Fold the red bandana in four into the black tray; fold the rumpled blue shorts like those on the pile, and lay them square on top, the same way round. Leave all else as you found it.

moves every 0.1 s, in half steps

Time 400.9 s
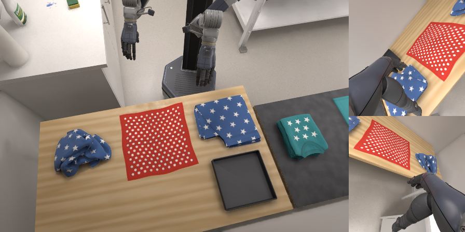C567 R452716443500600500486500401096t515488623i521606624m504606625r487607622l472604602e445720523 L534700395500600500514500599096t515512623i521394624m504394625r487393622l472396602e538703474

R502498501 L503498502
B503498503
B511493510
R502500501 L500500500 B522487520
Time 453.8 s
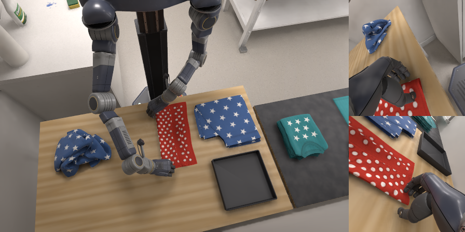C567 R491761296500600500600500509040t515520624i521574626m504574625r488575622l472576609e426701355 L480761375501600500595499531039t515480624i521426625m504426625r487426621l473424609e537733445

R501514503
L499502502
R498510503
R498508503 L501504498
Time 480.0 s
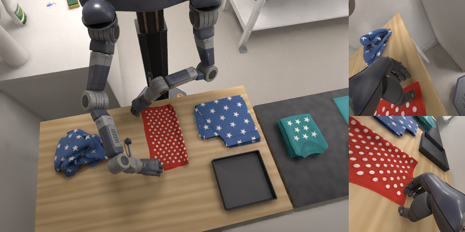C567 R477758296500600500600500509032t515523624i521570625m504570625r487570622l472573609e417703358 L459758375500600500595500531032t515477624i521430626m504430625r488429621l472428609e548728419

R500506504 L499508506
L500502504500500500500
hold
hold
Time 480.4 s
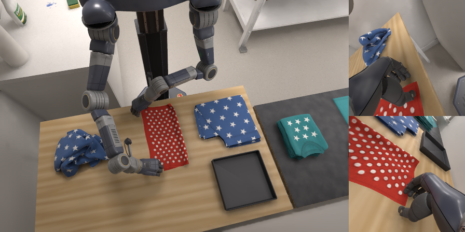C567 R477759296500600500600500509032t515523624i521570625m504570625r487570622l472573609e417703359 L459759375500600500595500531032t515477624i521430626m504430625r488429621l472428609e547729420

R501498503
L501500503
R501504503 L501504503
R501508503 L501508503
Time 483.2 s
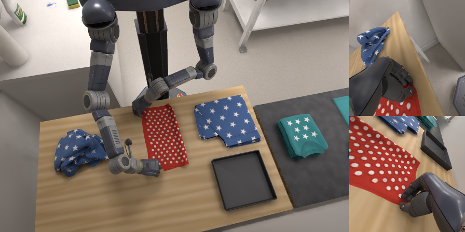C567 R477761296500600500600500509007t515533625i521554626m504556625r487555622l472559609e418703358 L459761375500600500595500531009t515468624i521444625m504443625r488441621l472444610e547729422

Ri500495500m500494500r500494499l500495500 Lt500495500i500505500m500505500r500504500l501506500
Rt500508499i500495499m500494500r500495499l500495500 Lt500494500i500505500m500505500r500505500
Rt500508499m500494499l500495500 Lt500493500i500505499m500505500r500505500
R499506502t500508499l500496500 Lt500492500i500505499m500505500r500505500l500501499
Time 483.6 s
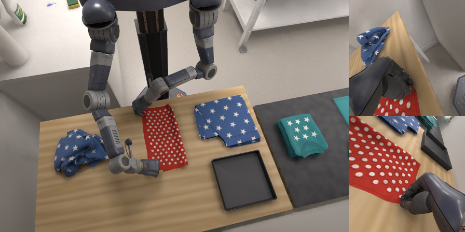C567 R477761297499600500600501509000t515538625i521548625m504548626r487547621l472552609e418703358 L459761376500600500595500531000t515464626i521450626m504449626r488447622l473450610e547729421

Rt500509499m500498500 Lt500490499r500505500
Rt500507499i500501500 L502504501t500489498r500505500
R501506503t502519493i499492497m501495498 Lt502478492i499507497m500506496
R501504503t504534483i498483493m502491495 Lt504464483i498515493m501511494
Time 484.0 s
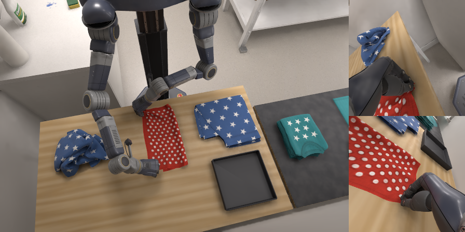C567 R477761296499600500600501509000t515542625i521549625m504547626r487547621l472549609e418703358 L459761376500600500595500531000t515461626i521454624m504451627r488453622l472451609e547729421

Rt506544474i497476487m502488492 Lt506454474i497520489m501514492
Rt506541476 Lt507455474i497520489
R500504504m499489493
Lm500514492
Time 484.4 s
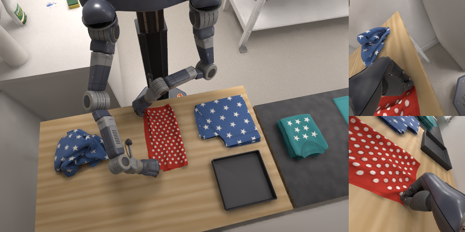C567 R477761296500600500600500509000t513548624i522550625m504547625r487547621l472549609e418703359 L459761375500600500595500531000t512456625i521454624m505451626r488453622l472451609e547729422

hold
R499506502 Lt508460476
hold
L502506501
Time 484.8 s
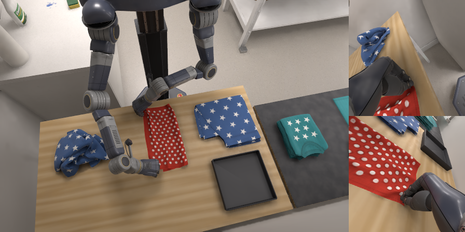C567 R477761296500600500600500509000t514548624i522549625m504547625r487547621l472549609e418703358 L459761376500600499595500531000t512454624i521454624m503451626r488453622l472451609e547729422

hold
L500504500
hold
hold
R498502503 L502502501
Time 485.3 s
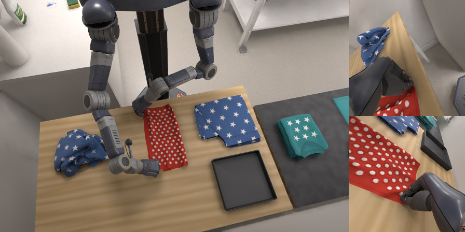C567 R477761296500600500600500509000t514548624i522549625m504547625r487547621l472549609e418703358 L459761376500600499595500531000t512454624i521454624m503451626r488453622l472451609e547729422

R499498502 L503498502
R501492503 L503492502
R503486504 L503486502
R504480505 L505480503
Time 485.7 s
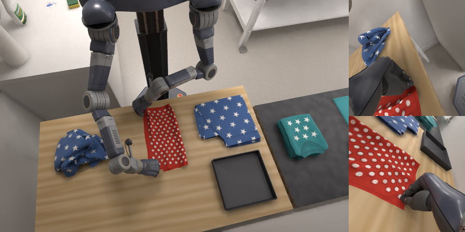C567 R478760297500600500600500509000t514548624i522550626m504547625r487547621l472549609e418703359 L459759375500600500595500531000t512452623i521454624m503451627r488453622l472451609e547729421

R505476503 L507478504
R505476503 L507476504
R507476504t501495501i499500500m500503500r500504500l500502500 L505478503
R507478504l500504500 L505480503
